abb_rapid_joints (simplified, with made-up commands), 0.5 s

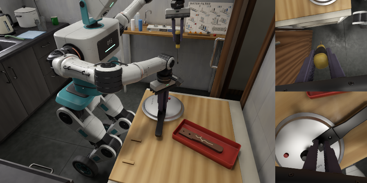R joints 100 22 -104 96 -82 79 106, 454 -67 64, 0 0 -100, -57 -82 0, 15. L joints 146 55 -122 101 -59 92 137, 433 288 294, 12 -8 -99, -99 -12 -11, 29. Torso joints 203. Base. Camera 619 -764 686, -32 74 -59, 93 38 -3
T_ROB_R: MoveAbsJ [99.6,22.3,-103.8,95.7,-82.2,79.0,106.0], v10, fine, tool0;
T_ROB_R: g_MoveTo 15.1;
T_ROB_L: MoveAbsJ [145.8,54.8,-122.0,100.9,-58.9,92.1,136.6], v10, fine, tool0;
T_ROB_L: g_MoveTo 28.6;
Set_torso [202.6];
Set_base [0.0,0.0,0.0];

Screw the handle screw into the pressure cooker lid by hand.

T_ROB_R: MoveAbsJ [97.4,22.7,-101.3,95.4,-83.8,81.0,43.0], v20, fine, tool0;
T_ROB_L: MoveAbsJ [145.8,54.9,-122.0,101.0,-59.0,92.1,136.6], v10, fine, tool0;
T_ROB_L: g_MoveTo 0.3;
